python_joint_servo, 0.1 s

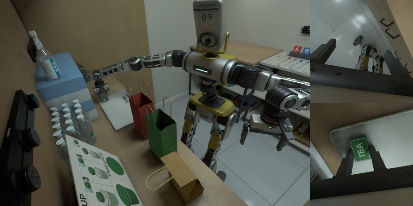R joints 85 53 -108 22 -70 79 -113, 473 -616 917, 0 0 -100, -99 17 0, 37. L joints 105 95 -86 125 -80 106 -119, 291 395 1072, 0 0 -100, 50 -87 0, 110. Torso joints 446. Base. Camera 818 458 1574, -50 -65 -57, -74 66 -9
right.servo_j([1.477, 0.925, -1.891, 0.387, -1.222, 1.370, -1.964])
right.gripper.move(0.037)
left.servo_j([1.828, 1.660, -1.509, 2.176, -1.405, 1.842, -2.080])
left.gripper.move(0.110)
torso.move(0.446)
base.move(0.000, 0.000, 0.000)

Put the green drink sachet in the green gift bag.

right.servo_j([1.504, 0.943, -1.899, 0.425, -1.236, 1.379, -1.944])
right.gripper.move(0.035)
